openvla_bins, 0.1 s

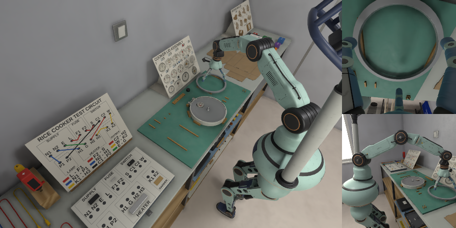R 309 -275 1461, -3 67 74, 85 -37 38, 142, tips 0 -91 141, 78 45 142, -78 46 141. Base. Camera 967, 4 -67 -74

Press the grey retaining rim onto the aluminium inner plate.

128 129 130 128 128 128 255 128 128 128 128 128 128 128 128 128 128 128 128
